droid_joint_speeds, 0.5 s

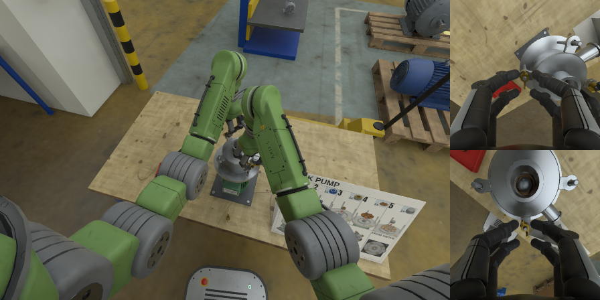R joints -22 -18 97 30 127 139 -156, 473 -42 1050, -1 0 -100, 57 -82 0, 18, tips 18 -17 147, 18 17 146, -18 17 147, -18 -17 147. L joints -16 32 27 58 111 159 169, 601 44 1052, 0 0 -100, -75 -67 0, 18, tips 18 17 147, 18 -17 146, -18 -17 147, -18 17 147. Torso joints 813. Base. Head 6 56. Camera 105 7 1647, 56 5 -83, 10 -100 0

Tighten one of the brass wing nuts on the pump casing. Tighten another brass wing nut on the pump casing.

[0.00, 0.03, -0.09, 0.11, -0.07, 0.10, -0.36, 0.86, 0.000, 0.000, 0.000, 0.000, 0.000, 0.000, 0.000, 0.000, 0.000, 0.000, 0.000, 0.000, 0.00, 0.03, -0.06, 0.05, -0.05, 0.06, -0.04, 0.86, 0.000, 0.000, 0.000, 0.000, 0.000, 0.000, 0.000, 0.000, 0.000, 0.000, 0.000, 0.000, -0.001, 0.000, 0.000, 0.000, 0.00, 0.00]
